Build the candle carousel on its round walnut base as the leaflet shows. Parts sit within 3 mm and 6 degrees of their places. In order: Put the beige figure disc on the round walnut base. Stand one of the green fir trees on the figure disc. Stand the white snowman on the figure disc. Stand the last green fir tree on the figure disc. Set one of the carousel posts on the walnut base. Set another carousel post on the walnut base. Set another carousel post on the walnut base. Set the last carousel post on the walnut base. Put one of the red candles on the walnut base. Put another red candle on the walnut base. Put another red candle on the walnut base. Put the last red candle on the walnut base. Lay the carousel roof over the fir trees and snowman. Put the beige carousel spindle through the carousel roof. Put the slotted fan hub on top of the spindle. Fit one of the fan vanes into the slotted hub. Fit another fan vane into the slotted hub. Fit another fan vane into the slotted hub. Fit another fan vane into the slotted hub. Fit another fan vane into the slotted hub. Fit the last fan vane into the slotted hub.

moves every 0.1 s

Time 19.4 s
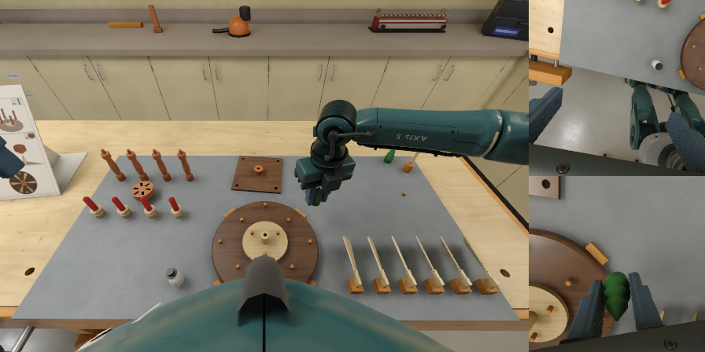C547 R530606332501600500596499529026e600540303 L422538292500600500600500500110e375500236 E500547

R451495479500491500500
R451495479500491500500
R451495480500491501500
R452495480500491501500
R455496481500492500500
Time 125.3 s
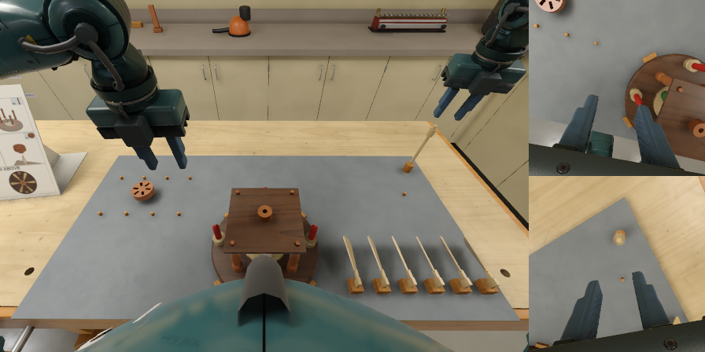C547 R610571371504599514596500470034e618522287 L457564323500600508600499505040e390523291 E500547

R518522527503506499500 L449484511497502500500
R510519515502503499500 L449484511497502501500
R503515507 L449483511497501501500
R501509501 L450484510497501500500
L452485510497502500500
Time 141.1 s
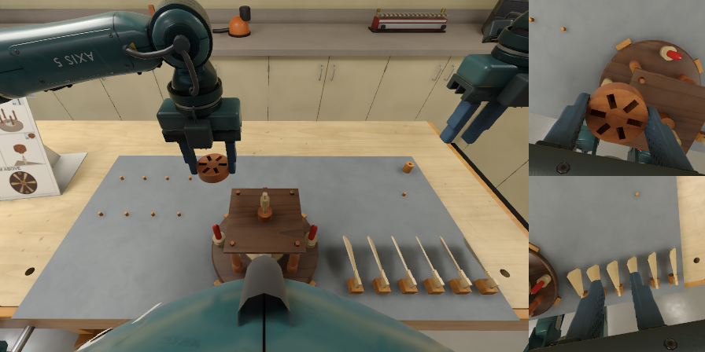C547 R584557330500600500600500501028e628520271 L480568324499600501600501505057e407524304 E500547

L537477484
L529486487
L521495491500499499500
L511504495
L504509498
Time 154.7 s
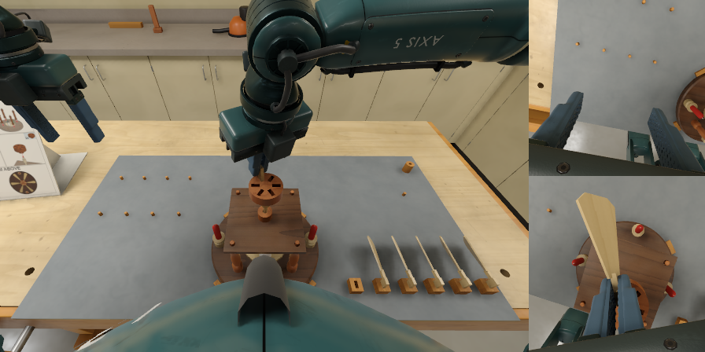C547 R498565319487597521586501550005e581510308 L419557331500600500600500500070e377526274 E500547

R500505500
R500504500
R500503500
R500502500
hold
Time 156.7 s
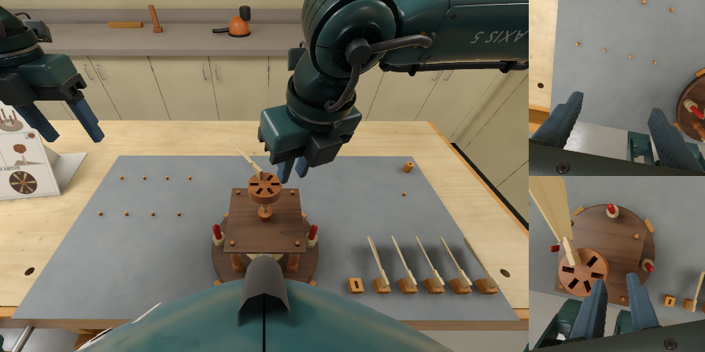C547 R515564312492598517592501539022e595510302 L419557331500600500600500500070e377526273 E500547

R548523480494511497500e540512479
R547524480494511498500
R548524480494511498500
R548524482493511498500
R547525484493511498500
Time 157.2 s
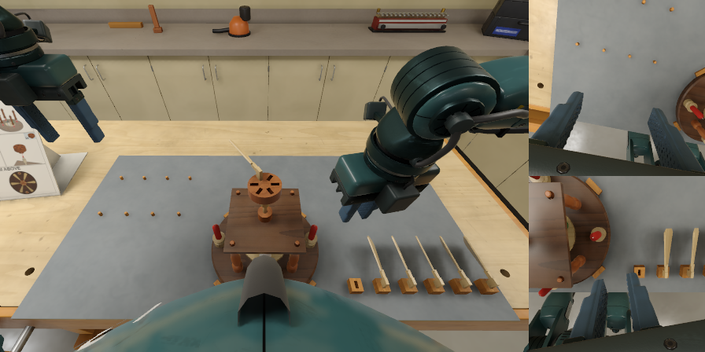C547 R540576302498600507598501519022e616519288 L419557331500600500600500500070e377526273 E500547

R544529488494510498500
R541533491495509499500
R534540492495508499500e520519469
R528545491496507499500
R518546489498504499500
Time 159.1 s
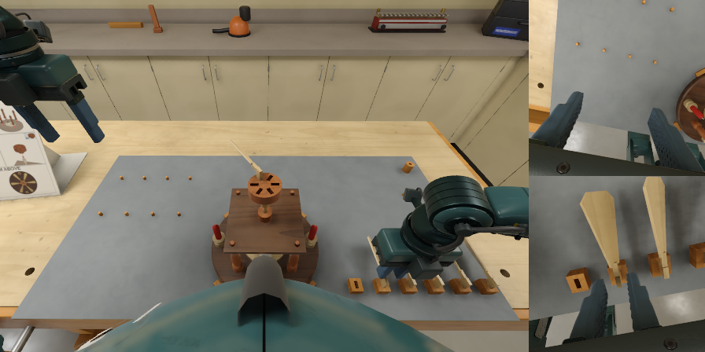C547 R563611293500600496600500501022e631536268 L419558331500600500600500500070e377526273 E500547

R500503500
R500507499500501500500
R500513499
R500517499
R501515500
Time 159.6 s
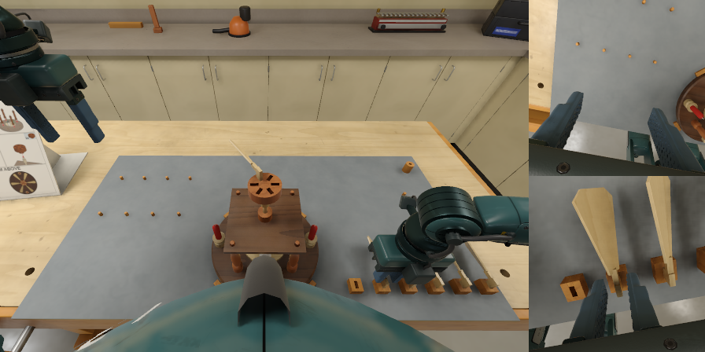C547 R563617292500600496600500500022e630538269 L419558331500600500600500500070e377526273 E500547

R500510500501500500478
R500505500
hold
hold
hold
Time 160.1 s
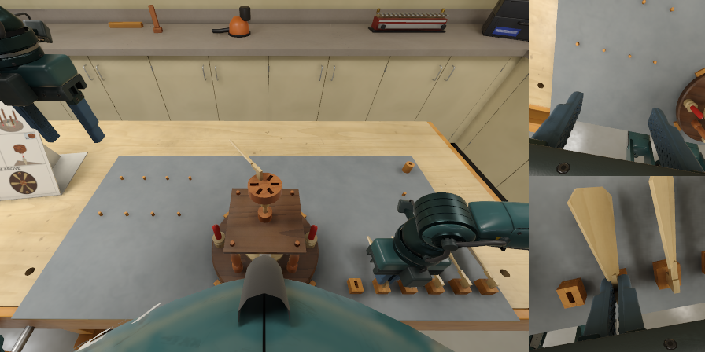C547 R563619292500600497600500500005e630539269 L419558331500600500600500500070e377526273 E500547

hold
R500499500
R500494500
R500488500500501500500
R500482501500504500500
R498479503500509500500e501490498 Le500501500
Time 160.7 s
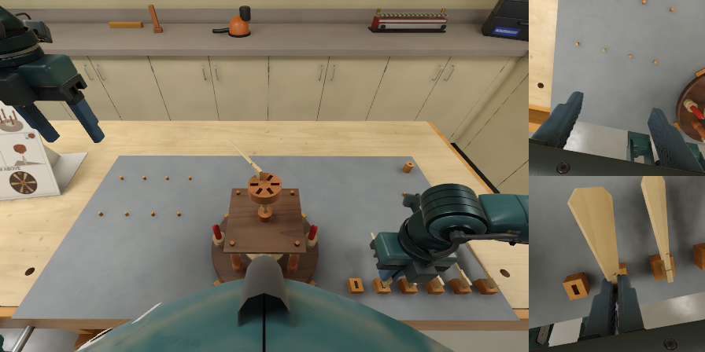C547 R563613293500600497600500496005e631538268 L419558331500600500600500500070e377526274 E500547

R493476506500517500500
R487474509500524500500
R480474509500529500500
R475475508500531500500
R472475506500532500500e485487528
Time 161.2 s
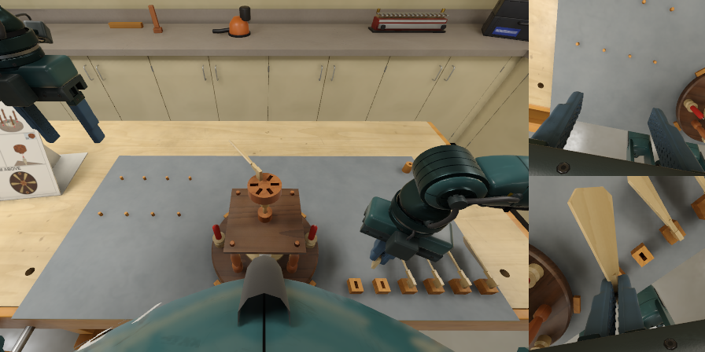C547 R554599297498600498586500450005e627533276 L419558331500600500600500500070e377526274 E500547

R472475504500532500500
R473476504501532500500
R473476504501532500500
R473476504500532500500
R473475505500532500500e477481522
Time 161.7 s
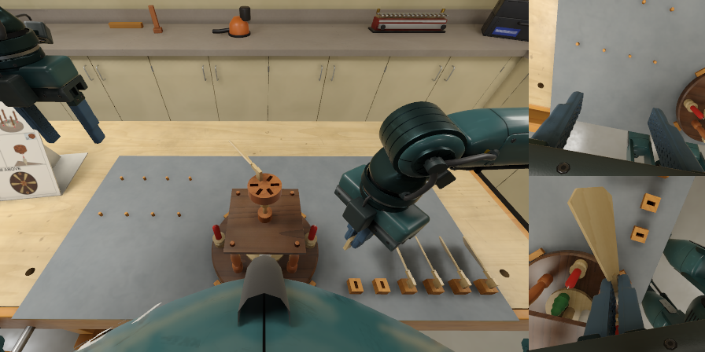C547 R539586298498600499544500410005e616526290 L419558331500600500600500500070e377526274 E500547

R473476506500532500500e475479520
R473475507500532500500e475480518
R473475507500532500500e474480516
R473475508500532500500e473479514
R473476507500532500500
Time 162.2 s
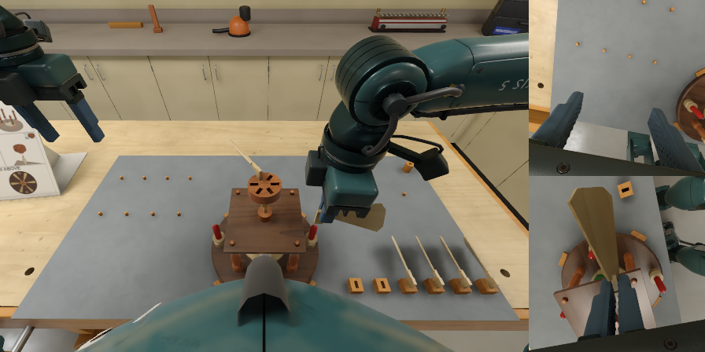C547 R525573302499600500487500401005e602515299 L419557331500600500600500500070e377526274 E500547

R473476507500532500500
R473476507500532500500
R473475507500532500500
R474476507500531500500
R475478507500530500500e475478500
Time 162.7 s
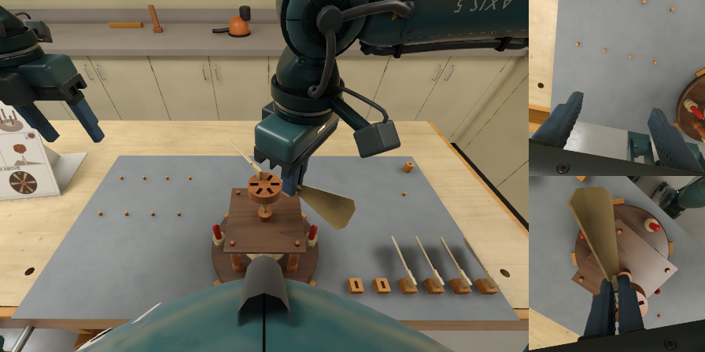C547 R510560306500600501434501425005e587504303 L419557331500600500600500500070e377526274 E500547

R480487505500527500500
R486498504500523500500
R493506502500516500500
R497508501500509501500
R499506500500504501500
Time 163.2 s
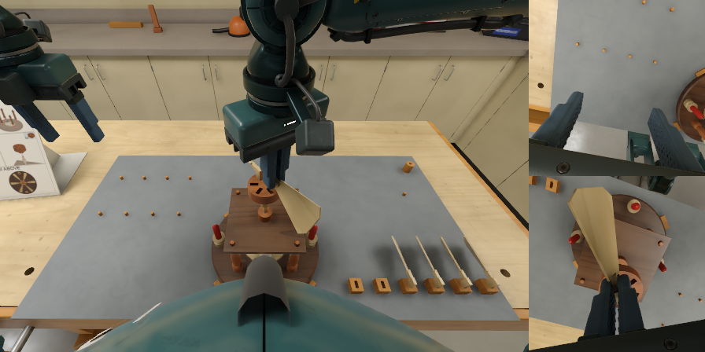C547 R505560307500600501414500449005e580499303 L419557331500600500600500500070e377526274 E500547

hold
hold
hold
R500501501498500499500
R500503502496500498500
R499504502494500497500
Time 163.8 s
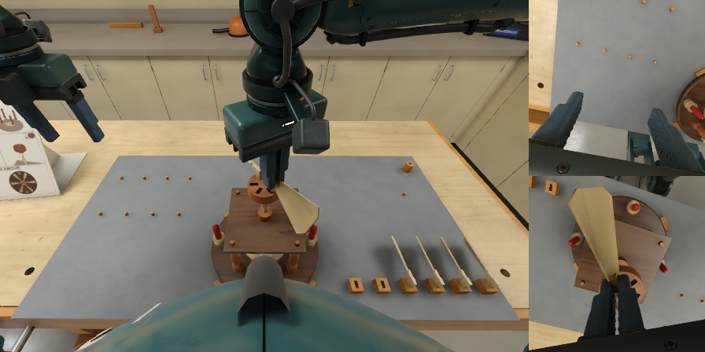C547 R505561308501600498414500449005e579500304 L419557331500600500600500500070e377526274 E500547

R499503502495500497500
R499501501497500499500
R500500500
hold
hold
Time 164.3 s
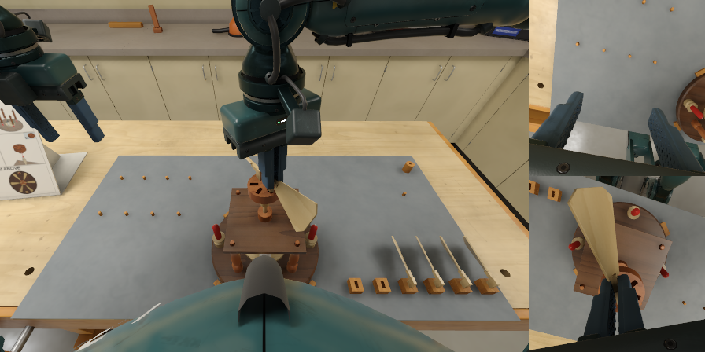C547 R505561308503600493414499450005e578501305 L419557331500600500600500500070e377526274 E500547

R500502500501500500500
R500504500503500500500
R501507500504501501500
R501510499504501502500
R501510498504500502500
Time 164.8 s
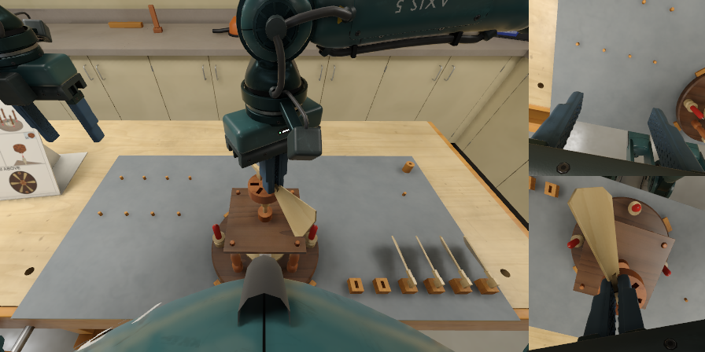C547 R505564308502600497413500450005e579502305 L419557331500600500600500500070e377526274 E500547

R501507498504500502500
R500504499
hold
hold
hold
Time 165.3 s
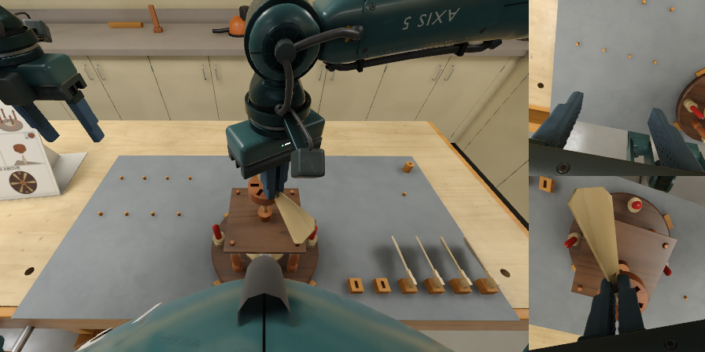C547 R505566307500600501413501450005e580502305 L419557331500600500600500500070e377526274 E500547

hold
R500500500500500500510
R500500500500500500508
hold
hold
R500499500
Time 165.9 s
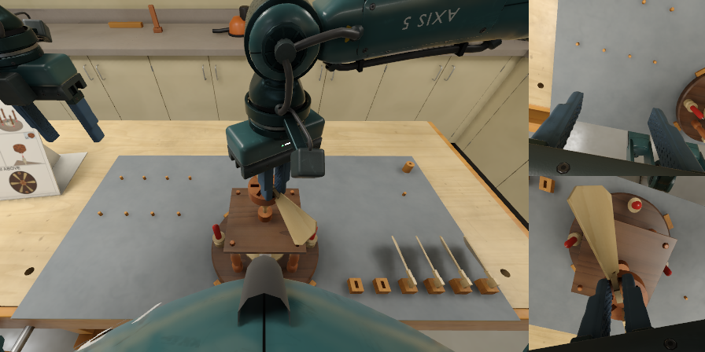C547 R505566307500600501413501450013e580502305 L419557331500600500600500500070e377526274 E500547

R500494500
R501487500
R501482500500496500500
R503480499500490500509
R512485497500483500500
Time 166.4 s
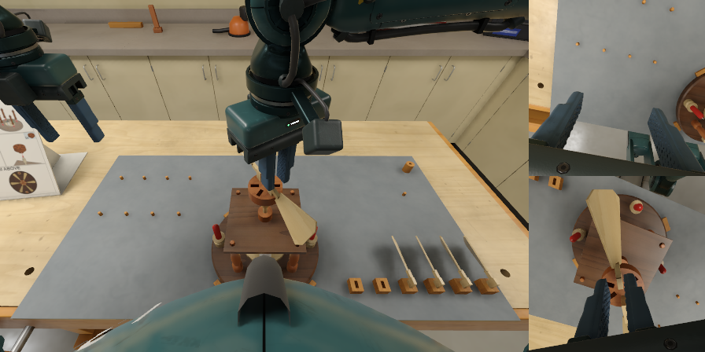C547 R506558307500600501419501442021e581500303 L419557331500600500600500500070e377526274 E500547

R522492496501476500500
R532503494500471500500
R539510492500469500500e539515488
R542514491500468500500
R542514491500468500500
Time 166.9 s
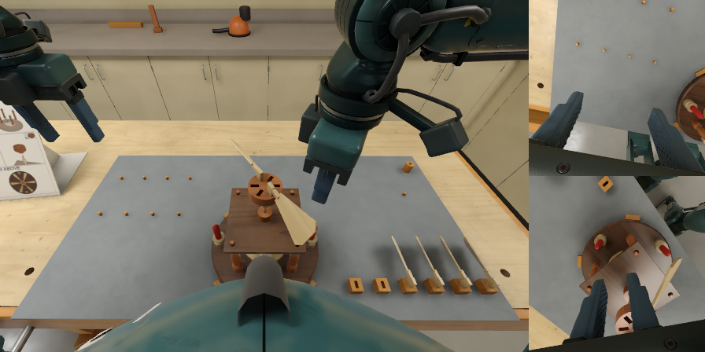C547 R525562303498600501461501408022e599506298 L419557331500600500600500500070e377526274 E500547

R542514491500467500500
R542514491500467500500
R542514491500467499500
R541514491500467499500
R541514492499467500500
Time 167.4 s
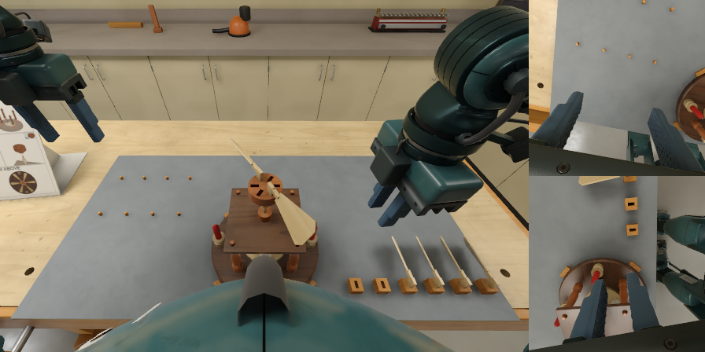C547 R547569299498600500520501402022e620520284 L419557331500600500600500500070e377526274 E500547

R540516493499467500500e528518460
R538519495500467499500
R536521497500467499500
R533525497500467500500
R530528497500467500500
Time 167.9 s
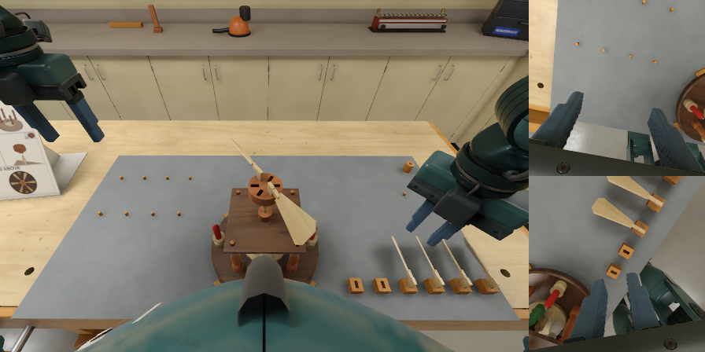C547 R566580297498600498572501431022e633530262 L419557331500600500600500500070e377526274 E500547

R527533496500467499500
R523536496500467499500
R518541494500468500500
R513543494500469500500
R507540494500474500500
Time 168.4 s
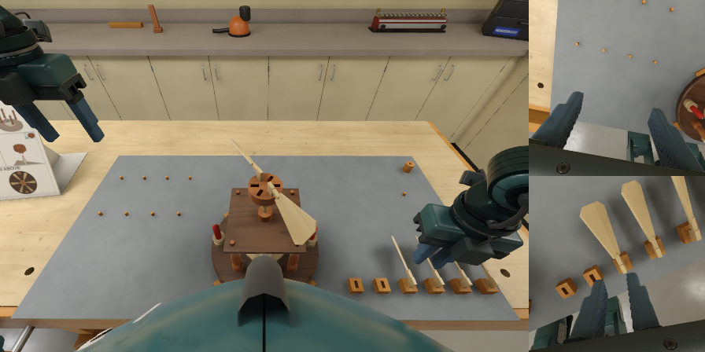C547 R576602294499600497598500482022e636536250 L419557331500600500600500500070e377526274 E500547

R503533495500479499500
R501523496500486499500
R500514498500492500500
R500507500
R500502500500499500500
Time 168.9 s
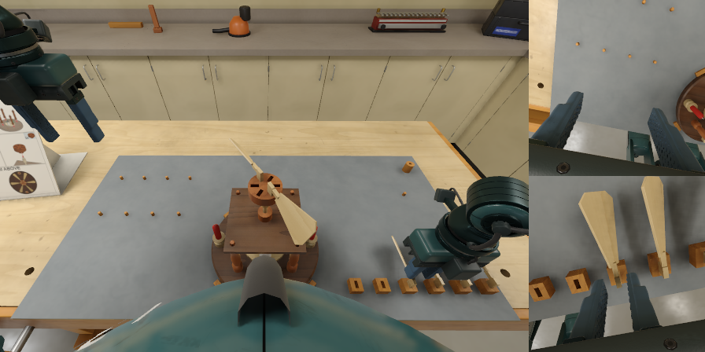C547 R577611293500600497600500500022e636538251 L419557331500600500600500500070e377526274 E500547

hold
hold
R500503500
R500507500
R500513500
R500517499
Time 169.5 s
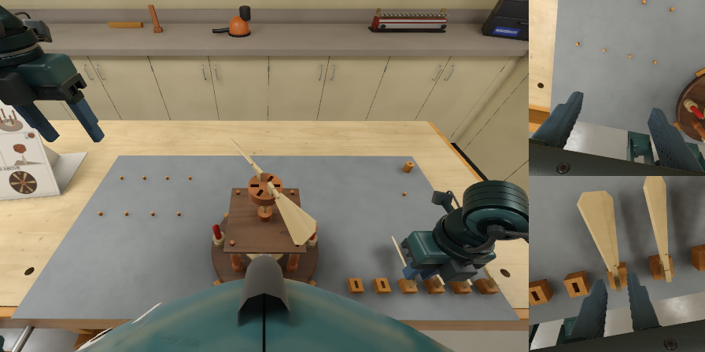C547 R577614293500600497600500500022e635538252 L419557331500600500600500500070e377526274 E500547

R500515499500500501500
R500510499
R500505500
hold
hold
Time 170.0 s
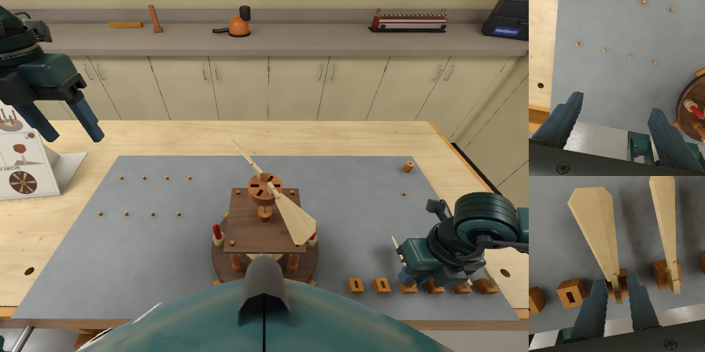C547 R577619292499600497600501500022e635539253 L419557331500600500600500500070e377526274 E500547

R500499500500500500478
hold
R500500500
hold
hold
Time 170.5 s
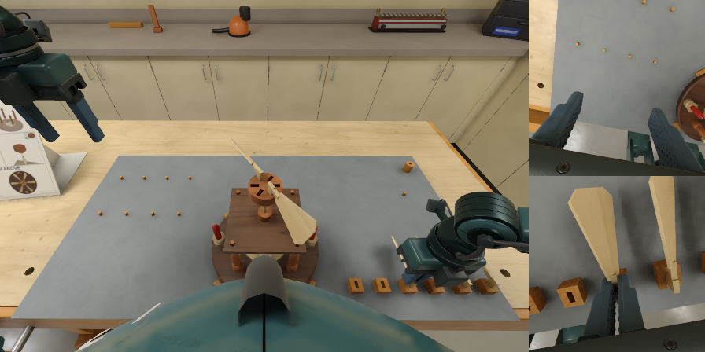C547 R577618292499600497600501500005e635539253 L419557331500600500600500500070e377526274 E500547

hold
R500499500
R500494500
R499485500
R495473503500501500500
R489465506500503500500e499492509
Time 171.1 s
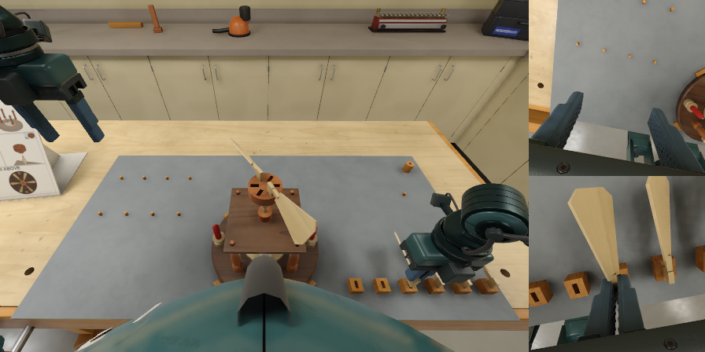C547 R576612293499600497600501500005e635538252 L419557331500600500600500500070e377526274 E500547

R476464511500505500500e494491528
R464466514500507500500
R457467515500509500500
R455467515500509500500
R456468514500509500500
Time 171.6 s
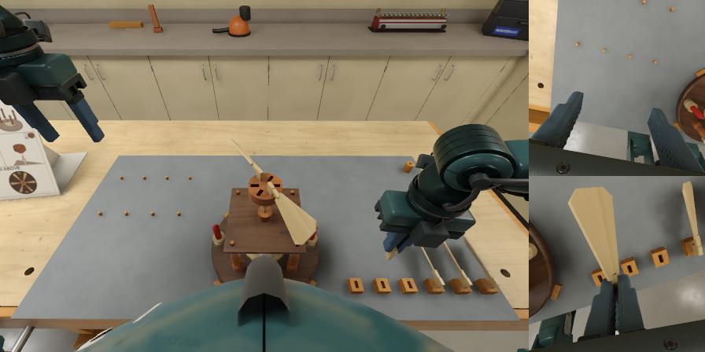C547 R558593300500600498599500487005e628533273 L419557331500600500600500500070e377526274 E500547

R456468514500509500500
R456468516501509500500
R456468517501509500500e463477539
R456468516501509501500
R456468516501509501500
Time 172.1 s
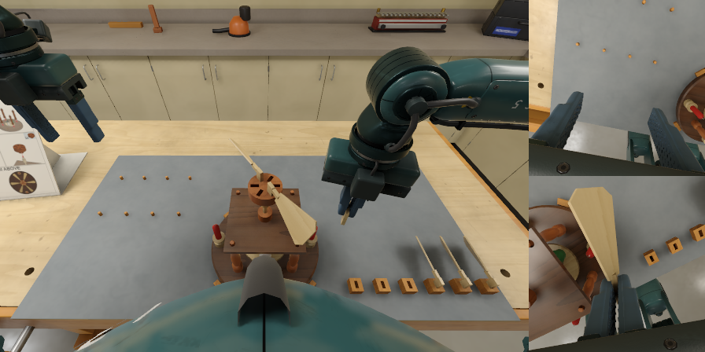C547 R534576308500600499595500470005e609522296 L419557331500600500600500500070e377526274 E500547

R456468516501509500500
R456468516500509500500
R458469516501509500500
R461472514501508500500
R468480511501507500500
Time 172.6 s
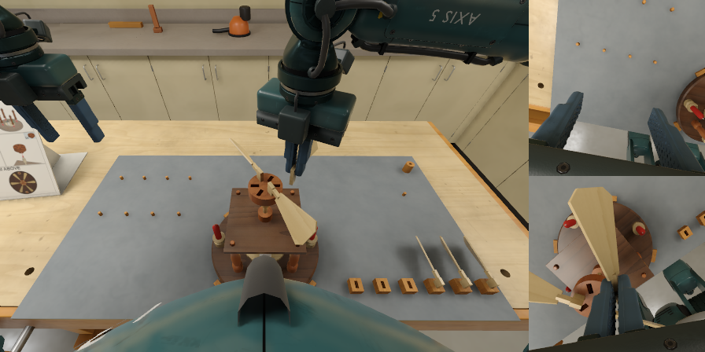C547 R512560316500600500589500455005e586512307 L419557331500600500600500500070e377526274 E500547

R476490509501505500500e477490505
R487502506e488497503
R495510502500501501500e497503502
R499509500
hold
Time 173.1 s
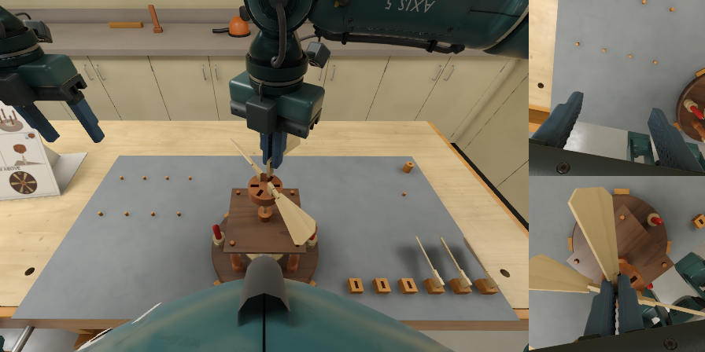C547 R505560318500600500587500450005e580511309 L419557331500600500600500500070e377526274 E500547

hold
R500502500
R501503500
R501504500
R500504500500499501500
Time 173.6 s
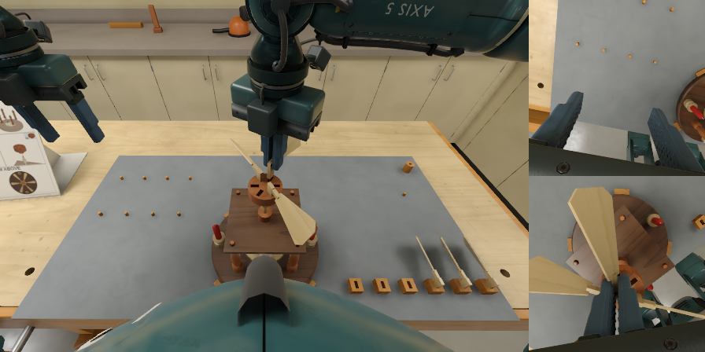C547 R505561318500600500587500450005e580512309 L419557331500600500600500500070e377526274 E500547

hold
hold
hold
R500502500
R501505500
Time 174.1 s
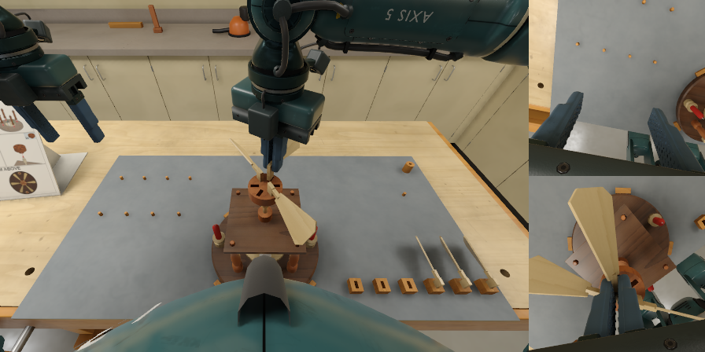C547 R505562318499600500587501451005e580512309 L419557331500600500600500500070e377526274 E500547

R501508500
R500508500500501500500
R500508500499501500500
R500506500
R500503500
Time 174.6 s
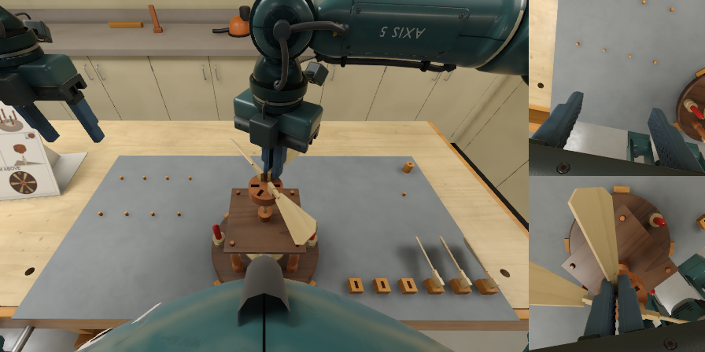C547 R505566318499600499587501450005e581514309 L419557331500600500600500500070e377526274 E500547

R500501500
hold
hold
hold
R500500500500500500510
R500500500500500500508
